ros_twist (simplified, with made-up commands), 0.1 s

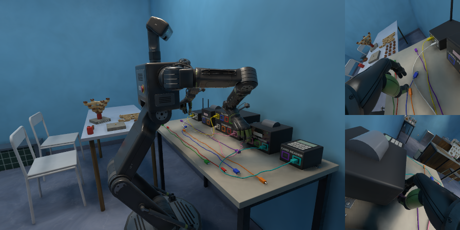R 451 -243 44, 15 -9 -98, -21 -98 6, 6, tips 14 37 124, 24 57 126, 6 58 125, -11 42 56, -22 42 51. L 298 189 137, 9 9 -99, 21 -97 -7, 24, tips 15 -27 124, 24 -66 125, 7 -66 125, -10 -40 66, -21 -39 59. Base. Camera -274 -994 444, 35 91 -24, 93 -37 -5

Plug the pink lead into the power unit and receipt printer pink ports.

right_twist: {linear: {x: 0.021, y: 0.006, z: 0.006}, angular: {x: 0.00, y: 0.00, z: 0.00}}
right_gripper: {position: 0.000}
right_thumb: {thumb_x: 0.000, thumb_y: 0.000, thumb_z: 0.000}
right_index: {index_x: 0.000, index_y: 0.000, index_z: 0.000}
right_middle: {middle_x: 0.000, middle_y: 0.000, middle_z: 0.000}
right_ring: {ring_x: 0.000, ring_y: 0.000, ring_z: 0.000}
right_little: {little_x: 0.000, little_y: 0.000, little_z: 0.000}
left_twist: {linear: {x: 0.000, y: 0.000, z: 0.000}, angular: {x: 0.00, y: 0.00, z: 0.00}}
left_gripper: {position: 0.024}
left_thumb: {thumb_x: 0.000, thumb_y: 0.000, thumb_z: 0.000}
left_index: {index_x: 0.000, index_y: 0.000, index_z: 0.000}
left_middle: {middle_x: 0.000, middle_y: 0.000, middle_z: 0.000}
left_ring: {ring_x: 0.000, ring_y: 0.000, ring_z: 0.000}
left_little: {little_x: 0.000, little_y: 0.000, little_z: 0.000}
cmd_vel: {linear: {x: 0.000, y: 0.000}, angular: {z: 0.00}}
